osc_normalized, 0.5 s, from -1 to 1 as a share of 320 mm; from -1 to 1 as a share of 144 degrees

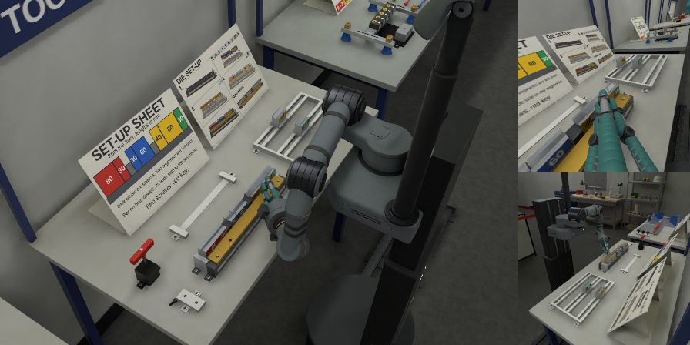R 380 120 964, 70 -69 -18, -54 -68 49, 15. Base. Camera -223 1146 2295, 36 -58 -73, -85 -53 0

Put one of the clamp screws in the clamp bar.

[-0.005, 0.000, -0.034, 0.013, 0.012, -0.004, 0.87, 0.000, 0.000, 0.000]
